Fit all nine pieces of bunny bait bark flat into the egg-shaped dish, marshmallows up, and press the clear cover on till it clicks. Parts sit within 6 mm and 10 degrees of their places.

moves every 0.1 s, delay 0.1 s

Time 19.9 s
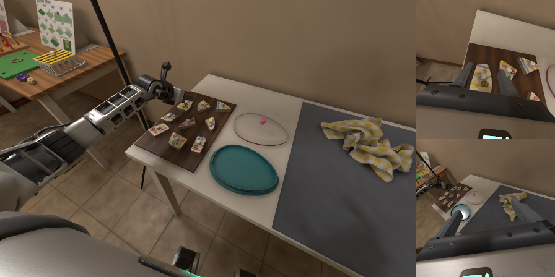C550 R616522270475544586596500528110e615560189 L475601399539562567586500449056e416570300 E517549

L500503500
L500502500
hold
L500501500
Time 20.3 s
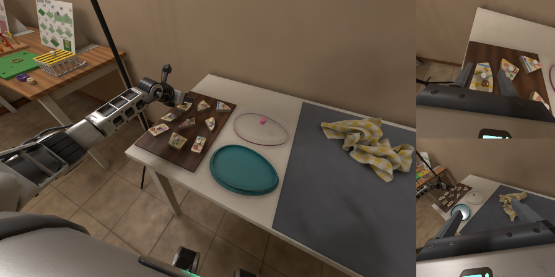C550 R616522270475544586596500528110e615560189 L475604399539562568586500449056e417571299 E517549

hold
hold
L500500500500500500476
L500504499
L499509499
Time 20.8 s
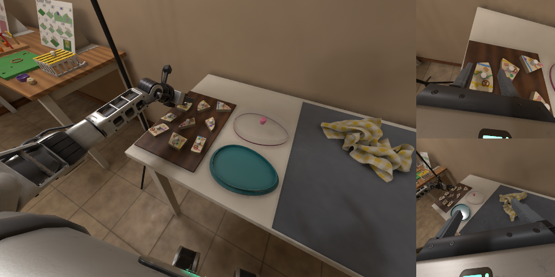C550 R616522270475544586596500528110e615560189 L475604399539562568586500449052e417571299 E517549

L499511500500500499500
L500509500
L500506500
L500504500
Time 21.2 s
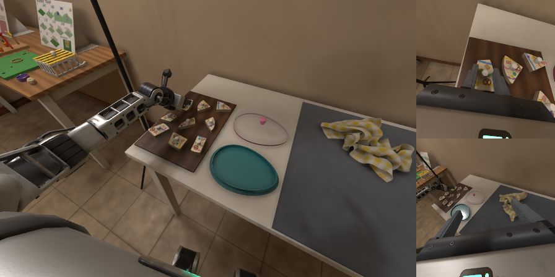C550 R616522270475544586596500528110e615560189 L475608399540562568586499450032e417572299 E517549

hold
hold
L500500500500500500477
hold
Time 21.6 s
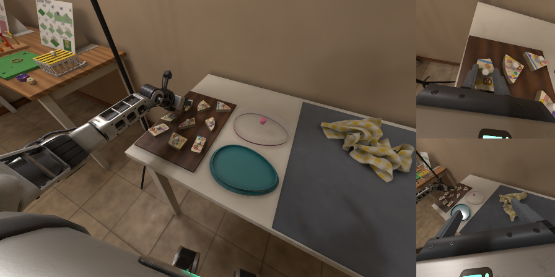C550 R616522270475544586596500528110e615560189 L475609399540562568586500449032e418572299 E517549

hold
hold
L500498500
L500488500
L500475498500501500500
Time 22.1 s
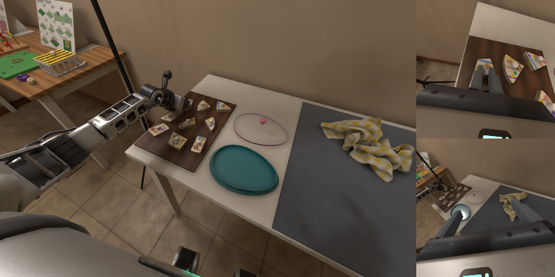C550 R616522270475544586596500528110e615560189 L475608398540562567586499449014e417572299 E517549

L504466491500505500500
L509464483500509500500
L514475474500514500500
L517490468500517500500
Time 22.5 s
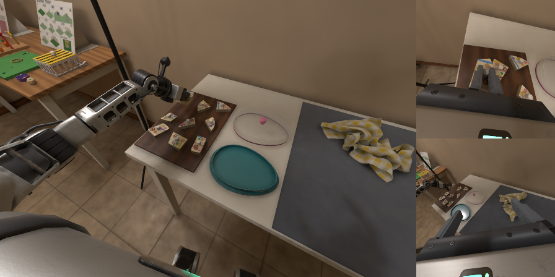C550 R616522270475544586596500528110e615560189 L478594393546562564581500441014e413568299 E517549

L519499465500518500500
L519500464500519500500
L519501464500519500500
L518501465500519500500
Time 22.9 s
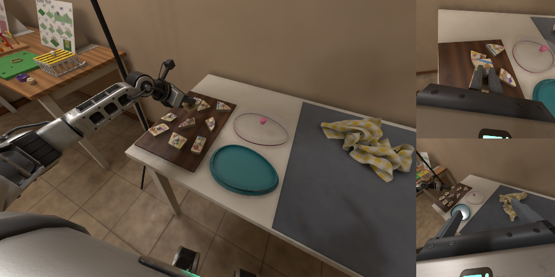C550 R616522270475544586596500528110e615560189 L485593380560562551565500424014e407567296 E517549

L518501465500519500500
L519499465499519500500
L518500465499519500500
L518500465500518500500
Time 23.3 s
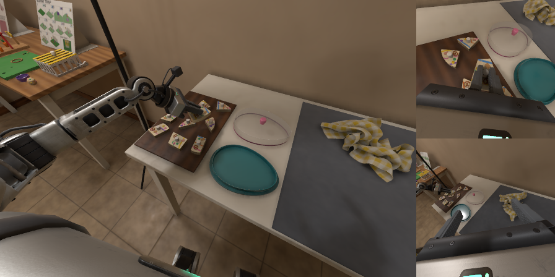C550 R616522270475544586596500528110e615560189 L494593362573562529538500407014e404566294 E517549

L518500464500518500500
L518500465500519500500
L518500465500519499500
L518500465500518499500
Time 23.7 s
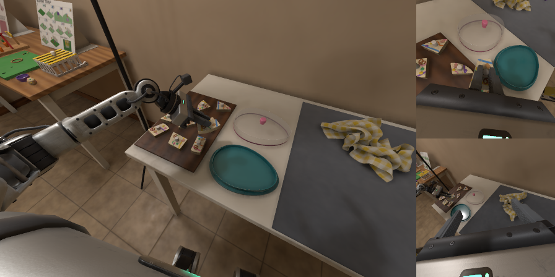C550 R616522270475544586596500528110e615560189 L502593347578562508510501401014e405567294 E517549

L518500465500518500500
L518499465500519500500
L518500465500519500500
L517500465500518500500
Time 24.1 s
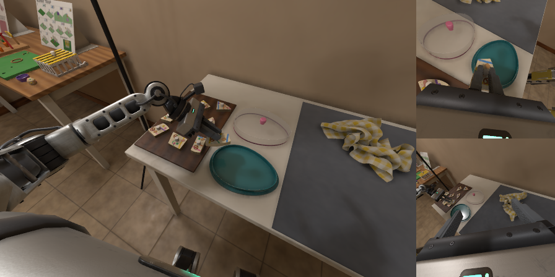C550 R616522270475544586596500528110e615560189 L510593331577562486482501402014e409569296 E517549

L517500465499518500500
L518499465500518500500
L518500465500518500500
L516501466500518500500
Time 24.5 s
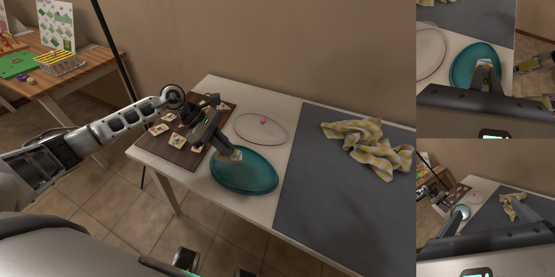C550 R616522270475544586596500528110e615560189 L517593316571562466456501410014e416571299 E517549

L513508474500515500500
L509516482500510500500
L504515490
L501511497500501500500
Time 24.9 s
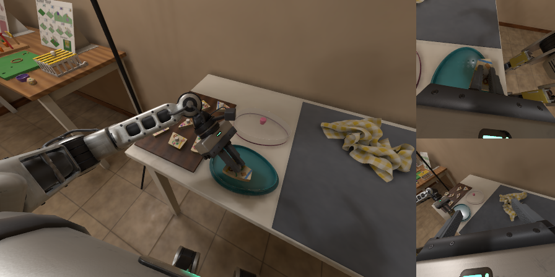C550 R616522270475544586596500528110e615560189 L522598305562562452439501421014e423574300 E517549

L500507500
L500505500
L500503500
L500502500
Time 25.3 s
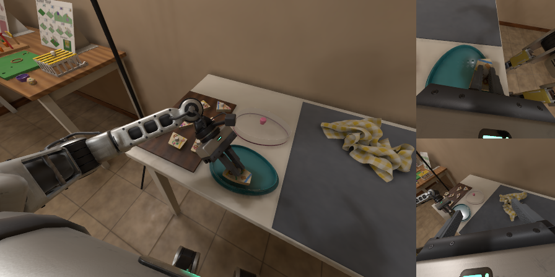C550 R616522270475544586596500528110e615560189 L522600305562562452439501421014e424575299 E517549

hold
hold
hold
L500506501
L500513502
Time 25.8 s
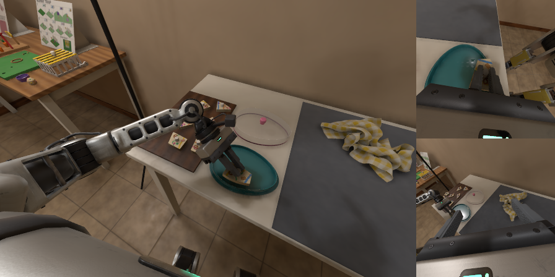C550 R616522270475544586596500528110e615560189 L522601305562562452439501421014e424575299 E517549

L500515502499499501500
L500512501
L500509500
L500507500
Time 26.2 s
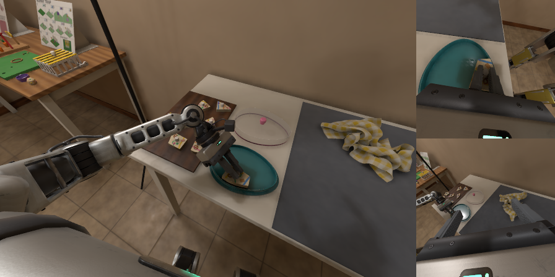C550 R616522270475544586596500528110e615560189 L522606306562562452440499420014e425577298 E517549

L500506500
L499504500
L499503499
L500502500500500500515
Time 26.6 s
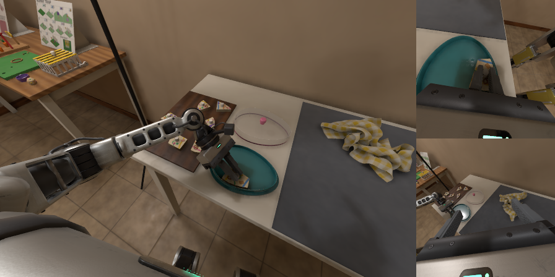C550 R616522270475544586596500528110e615560189 L522609305562562452440499420014e425578297 E517549

L500501500500500500513
hold
hold
L500498500
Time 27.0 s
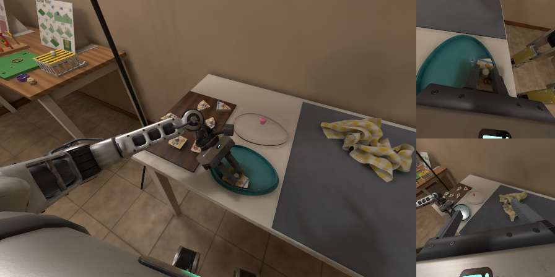C550 R616522270475544586596500528110e615560189 L522610305562562453440500420027e425578297 E517549

L500488500
L499477502500499500500
L497470512500494500500
L494469524500489500529
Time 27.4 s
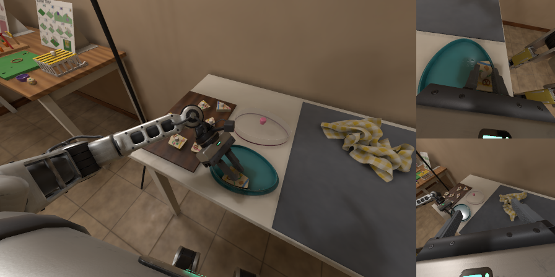C550 R616522270475544586596500528110e615560189 L522605306563562453440500420027e424576298 E517549

L491480531500485500500
L490492535500483499500
L489499537500482499500
L489500538500482500500
